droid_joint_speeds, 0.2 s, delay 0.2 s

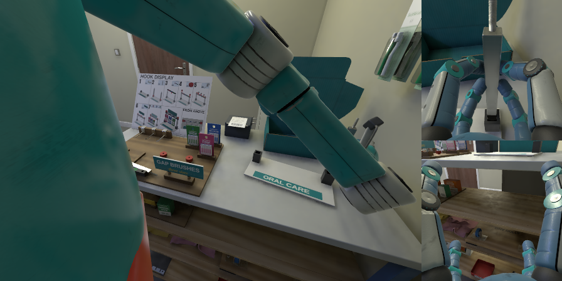R joints -9 -10 9 58 97 -75 2, 301 -62 815, 48 88 5, 62 -30 -73, 126, tips 0 -73 123, 72 0 123, 0 72 123, -72 0 123. L joints 69 15 -107 61 5 -87 -96, 634 184 996, 87 46 -15, 43 -58 69, 19, tips 0 17 121, 16 0 122, 0 -16 123, -17 0 122. Torso joints 607. Base. Head 57 30. Camera 125 76 1226, 47 73 -50, 84 -54 0

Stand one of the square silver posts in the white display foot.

[0.00, 0.00, 0.00, 0.00, 0.00, 0.00, 0.00, 0.00, 0.000, 0.000, 0.000, 0.000, 0.000, 0.000, 0.000, 0.000, 0.000, 0.000, 0.000, 0.000, 0.01, -0.01, 0.02, 0.00, 0.03, 0.00, -0.02, 0.96, 0.000, 0.000, 0.000, 0.000, -0.005, 0.005, 0.000, 0.004, -0.007, 0.004, -0.005, -0.009, 0.000, 0.000, 0.000, 0.00, 0.00, 0.00]
